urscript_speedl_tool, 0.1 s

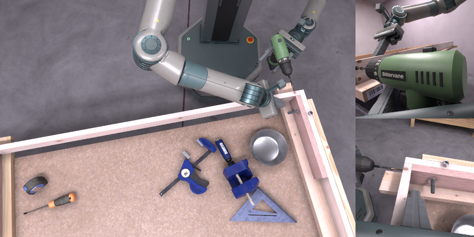R 389 988 340, 66 74 12, 18 -1 -98, 0. L 362 1015 523, -70 -2 -72, -72 1 70, 62. Camera 1050, -1 96 28, 100 1 0

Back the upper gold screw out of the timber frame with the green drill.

speedl(in_tool([0.000, 0.000, 0.000, 0.00, 0.00, 0.00]), a=5) # right
rq_move(245) # right
speedl(in_tool([-0.001, -0.004, -0.008, 0.00, 0.00, 0.00]), a=5) # left
rq_move(126) # left
